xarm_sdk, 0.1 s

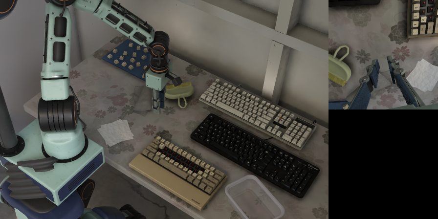R 398 -101 78, -1 0 -100, -98 -20 1, 23. Base. Camera -599 -873 1332, 56 42 -71, 60 -80 0
arm.set_servo_cartesian([397.9, -101.4, 78.4, 179.5, 0.1, -78.4])
arm.set_gripper_position(142)
base.move(0.0, 0.0, 0.0)

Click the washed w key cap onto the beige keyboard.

arm.set_servo_cartesian([446.2, -58.9, 77.6, 180.0, 0.2, -73.1])
base.move(-0.2, -0.1, 0.0)
